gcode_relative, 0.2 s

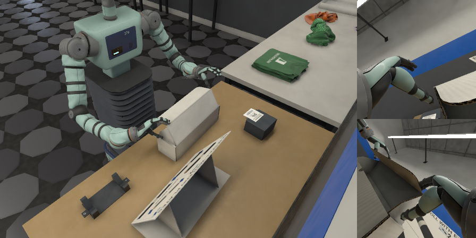R 574 -172 964, 67 64 -39, 11 43 90, 73, tips 13 -3 104, 18 82 105, 3 82 105. L 562 190 1025, 91 -28 -31, -38 -20 -90, 80, tips 13 7 104, 18 -86 105, 3 -86 105. Base. Camera 1113 -639 1705, -50 52 -69, 73 69 -1

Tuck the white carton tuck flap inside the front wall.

T1 G91 G1 X0.0 Y-0.3 Z-0.1 A0.0 B0.0 C0.0 S58.2
T1 M100 (index) -0.3 -0.7 0.9
T2 G91 G1 X2.7 Y-2.4 Z8.5 A-4.8 B4.5 C4.9 S63.1
T2 M100 (thumb) 0.0 -11.2 0.3
T2 M100 (index) 0.0 12.2 0.1
T2 M100 (middle) 0.2 10.0 0.1
